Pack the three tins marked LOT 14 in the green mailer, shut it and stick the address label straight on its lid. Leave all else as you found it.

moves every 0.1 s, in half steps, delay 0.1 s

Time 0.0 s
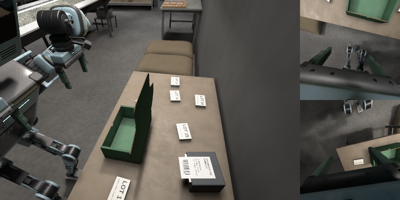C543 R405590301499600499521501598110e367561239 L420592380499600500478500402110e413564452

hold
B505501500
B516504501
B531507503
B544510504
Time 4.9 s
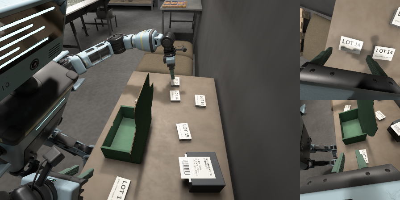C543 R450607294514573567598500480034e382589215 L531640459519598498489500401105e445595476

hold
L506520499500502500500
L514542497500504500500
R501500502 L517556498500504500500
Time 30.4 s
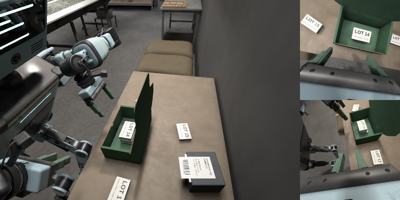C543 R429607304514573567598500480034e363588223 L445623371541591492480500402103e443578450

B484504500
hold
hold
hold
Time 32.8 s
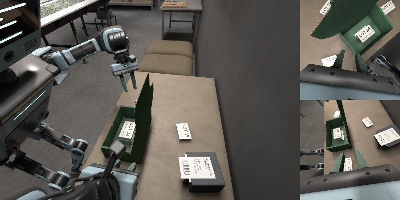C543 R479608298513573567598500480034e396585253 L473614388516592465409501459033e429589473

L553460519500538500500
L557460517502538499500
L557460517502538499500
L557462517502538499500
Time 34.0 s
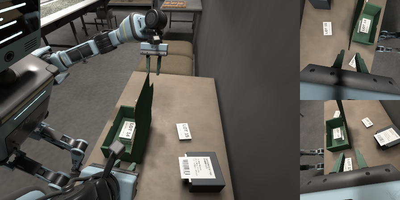C543 R479607298514573567598500480034e396585253 L498599395492593463402499520033e438580444

R504536537500500500497 L500546470
R506542542 L499556469
R507538539 L498552474500500500496e502524512
R507536535 L498548479
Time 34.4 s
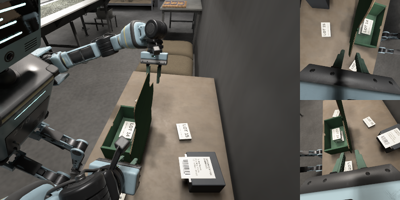C543 R479614305514573567598500480031e397588253 L498608390492593463402500520032e439585445

R506532528e508506507 L498542483
R505524522 L497534486
R504518516 L497524490
R501512511500500500497 L498514496
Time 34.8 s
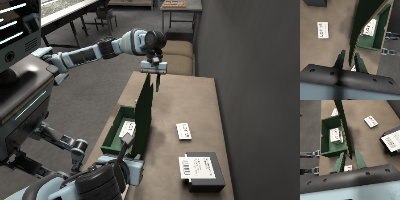C543 R480621311514573567598500480031e398589254 L497617386492593463402500520029e440589447

hold
L500500500
R499498498500500500473 L500498500500500500471
hold
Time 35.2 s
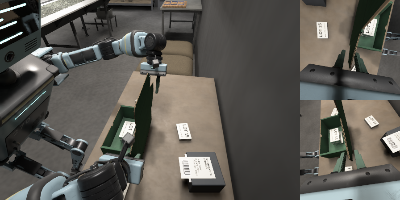C543 R481622312514573567598500480021e398590255 L497618386492593463402500520029e440590447

L500500500
R500500500
hold
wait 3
R496500502500508500505 L497500499500490500505
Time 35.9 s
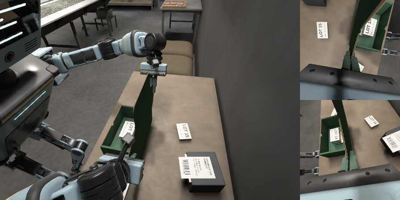C543 R480622312514573567598500480002e398590254 L497618386492593463402500520002e440590447

R493500504500518500500 L494500501500480500500
R487500505500528500500 L489500501500472500500
R483500507501534502500 L485500501500466500500
R484500508501538502500 L484500499500462500500
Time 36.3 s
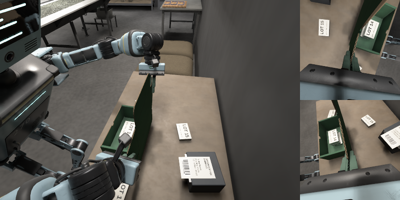C543 R479621312522573565595500468002e394589250 L496618386497593463400500508002e439591451

R485500510501538502500 L485500497501460502500
R483500511501538502500 L485500497501462502500
R484500513500538500500 L484500495500462500500e490492523
R487502514500538500500 L486500494500462500500e489488522
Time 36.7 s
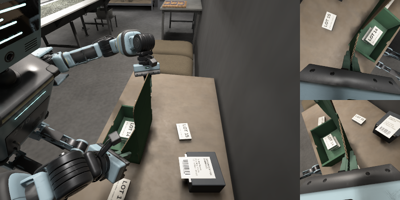C543 R476621314539573556582500443002e386584244 L492618386508593463402500479002e437591459

R488502515501538502500 L486500494501462502500
R488502515499536503500e491464509 L486500491501462502500
R488502515499536503500e501480511 L486500491500462500500
R491502516499536503500e509496509 L487500489500462500500
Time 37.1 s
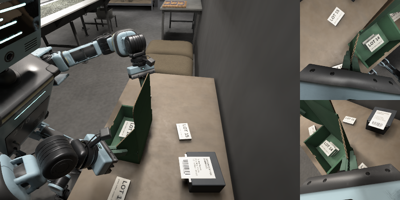C543 R473621316554573543562500422003e382576244 L489618385518593467412500452002e435589462

R493502517499536503500e518502513 L487500489501462502500
R494502519499538503500e523500517 L489500488500462500500
R494504519501538502500e527504522 L489500488500464500500
R497504520501536502500e531498529 L491500487500464500500
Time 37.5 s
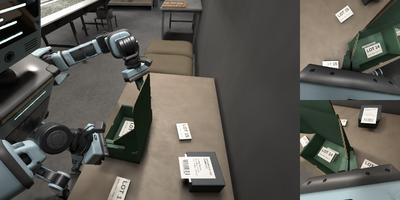C543 R471621319564573525537500407003e385575247 L487618383527593474430500429002e434587462

R497504520502536504500 L490500485501462502500
R500504521500538504500 L492500484501462502500
R500504521501536502500 L492500484500464500500
R500506521501536497500 L490502485498464496500
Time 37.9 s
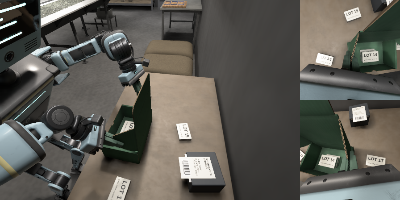C543 R470621323569573507510500400003e391573254 L485618380533593482452500412002e435584459

R497510520499534494500 L488504486496466493500
R494512519498532488500e528488549 L486506487495468487500e499488494
R491516518500528482500e528494549 L483510489494472480500
R490520515499522478500e525502539 L480514492492478477500
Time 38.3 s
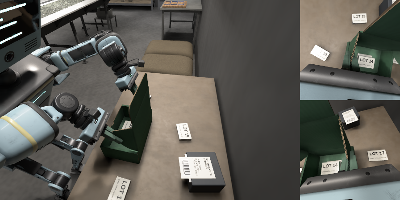C543 R469622327573567487483499401003e397569264 L482619378543590490477500403002e436582456

R489522513498516474500 L481516494492484472500
R489526508496510471500 L480520497493492470500
R488528507495504469500 L479522500494498467500
R489530506494500467500e524522528 L480526501494500467500
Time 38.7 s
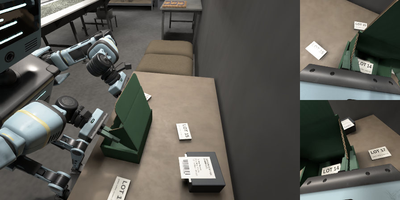C543 R466625329583550476471503404003e403570272 L478622377562578491490497401002e435583459

R491530505494500467500e524516537 L483526502496500466500
R492528502494498472500e520514534 L487524500498502471500
R494524501494496480500 L491520500499504478500
R496516502497496490500 L496512500501504488500
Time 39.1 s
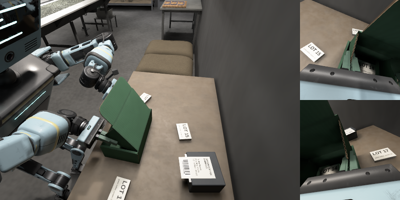C543 R464630330593525474472505404003e407574279 L474627378580559488490494401002e435588462

hold
hold
L500500500500500500500
hold
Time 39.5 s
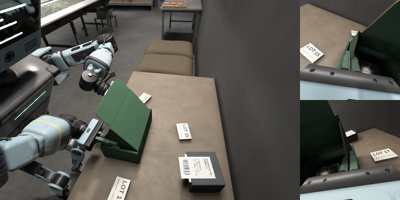C543 R463632330595520475473505404003e408575280 L473628378583554486488494401002e435590462

hold
hold
L500500500500500500500
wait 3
L502500499500500500520
hold
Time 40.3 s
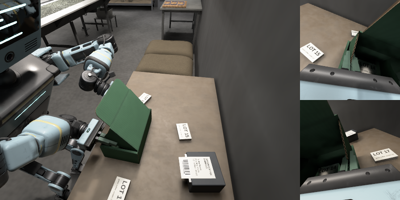C543 R463632330595520475473505404003e408575280 L473628378583554486488493401002e435590463

hold
hold
L500500500
L488490502505502502500
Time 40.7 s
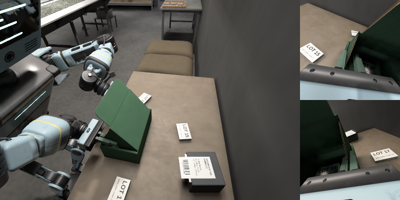C543 R463632330595520475473505404003e408575280 L473628378583554486488493401022e435590463

L468476503
R501504497497498504500 L466456513504504503500
R502504495495494503500 L480436531506508503500e472464544
R501504493493490504500 L504428541512516505500e459464560
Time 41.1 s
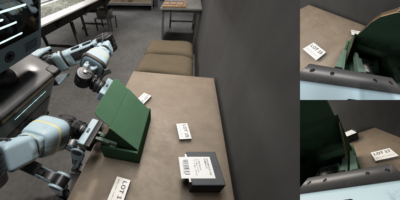C543 R463632330595520476475505403003e408575280 L468623380582555486486495401022e434587464

R501504493491490505500 L525436539515524508500e456476566
R501504493493494504500 L537444532516528509500e461486555
L540450524518530509500e470486536
L538460512521530509500e484488517
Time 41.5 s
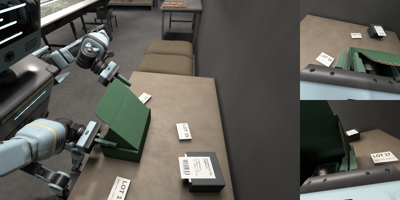C543 R463632329596520482482500402003e406573277 L472609388577561479471504404022e425581476

L532466501521530509500e496488500
L524474490519532510500e502486490
L518478479518532509503
L513484473518530509500
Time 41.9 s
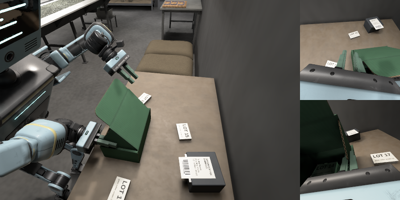C543 R463632329596520482482499402003e406573277 L479601388566570472449514415022e423578477

L506488465519530510507
L504492460521532509500
L502494456520532508508
L500496453518530509500
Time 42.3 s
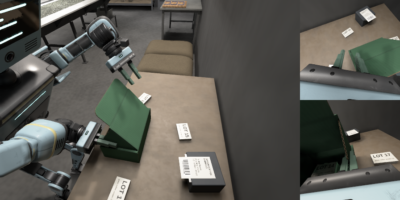C543 R463632329596520482482499402003e406573277 L481598381554578468430520432032e427575470

L497498452518530509508
L498498449518530509500
L498496449519530510508e515482435
L500496448518530509500
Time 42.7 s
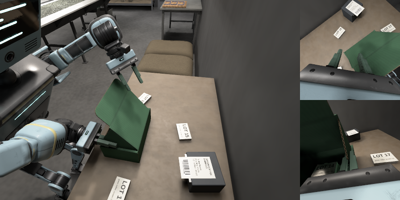C543 R463632329596520482482499402003e406573277 L480598371541586469415523453048e432573458

L499496446518532509509
L500498448518532509500
L499496451516530509500
L499494455516530509500
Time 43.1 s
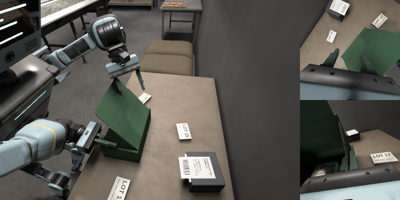C543 R463632329596520482482499402003e406573277 L480597360528592473405522477065e435570442

L498494458518530509500
L494494463518532509500
L488496468518532509500
L483496480515526508500
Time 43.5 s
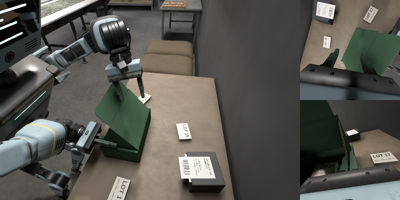C543 R463632329596520482482499402003e406573277 L479595351515597480401516502065e435569425

L481496490512520505500
L486498499508514502500
hold
hold
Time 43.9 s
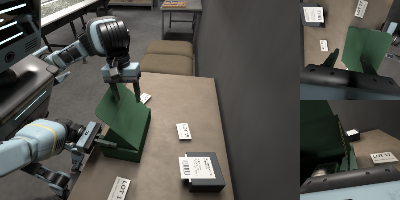C543 R463632329596520482482499402003e406573277 L476595348508599487402511519065e433568417

L496500502e498492505
L479500511500500496500e500488534
L461502521499500494500
L458512520
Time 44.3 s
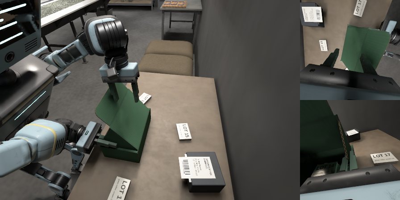C543 R463632329596520483482499402003e406573277 L473595349509599488403512520065e433567419

L464522510
L471530504500500500500
L477538503
R504498498500502500505 L484544504
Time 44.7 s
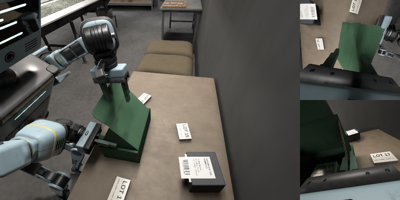C543 R463633329596520482482499402003e406573277 L465598352511599487403514520065e434568428

R504496498 L492550502
L503550501e508518511
L511546499e506516508
L512540498e506516503
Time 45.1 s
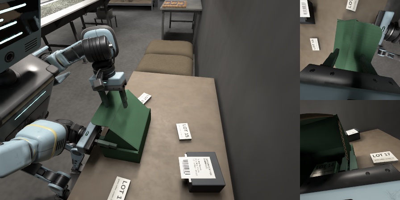C543 R463633329596521482482499402003e406574277 L463607352511599487403513520066e436572432

L514538497499500498495
R500498500500500500500 L512532498
L511528499500500500486
L512522498
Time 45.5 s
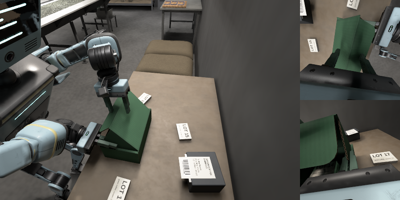C543 R463633329596521482482499402003e406573277 L465613352511598487403513520060e437575432

L514516497
hold
L506506499501500497500
L504506500501500497489
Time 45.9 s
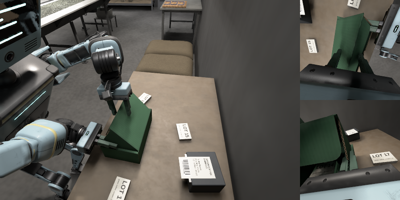C543 R463632329596521482481499402003e406573277 L466616352510599487403513520051e438576432

hold
hold
hold
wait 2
R500498500502500499512 L500502500500500500497
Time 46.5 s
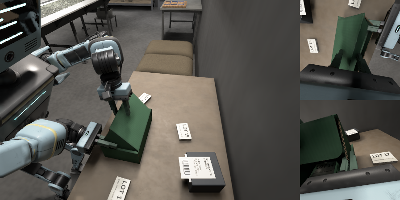C543 R463632329596521482481499402003e406573277 L467616352512598487403514520042e438576432

hold
hold
hold
R488500502
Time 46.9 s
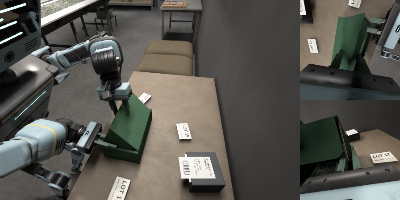C543 R463632329596521482481499402015e406573277 L467616352512598487403514520041e438576432

R467494506
R453490509e498490510
R449488511e499486512
R455490506
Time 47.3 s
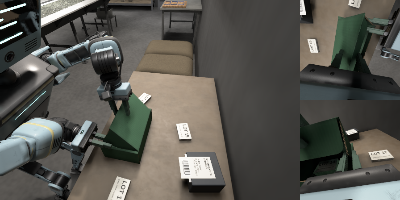C543 R457631330596521482482499402015e406572278 L467616352512598487403514520041e438576432

R469494496
R477498474 L497506499499500498500
R480500441e471490450 L492512502496500488500
R491500428506500503500 L488520502496500480500
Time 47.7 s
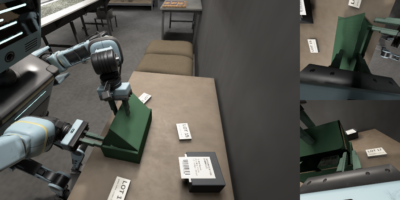C543 R449629328596521482482499402015e405571276 L467616352513598487403515520041e438576432

R511500435521500509500e443514397 L486524503496500475500
R535500446532502513500e439544385 L486528503495500473500
R554502453533504516500e443548406 L486530503494500472500
R568500462534504518503 L486532503494500472500e496496518
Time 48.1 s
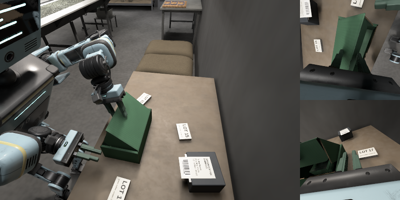C543 R451629315595529484481511403015e394574256 L463621352530594483407533519040e437576438

R574498470533504516500 L488532502494500472500
R577496470533504516507 L490530503494500472500
R579498474532504517500 L492532502494500472500
R581496478533504516511e499504498 L492526502498500488510
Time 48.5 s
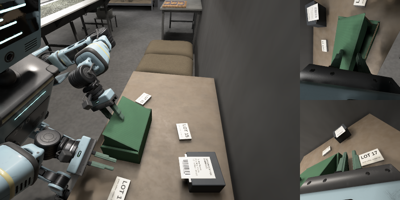C543 R467629307589544490474532409015e386579246 L460627353550584479417553517040e437576442

R581500482533506516500e507500505 L492514502503500514500
R579500483535506515513e515504512 L489506501507500530512
R578502486534506514500e522510516 L486506503508500536500
R573502488533506512505e525512518 L483508502508500536507
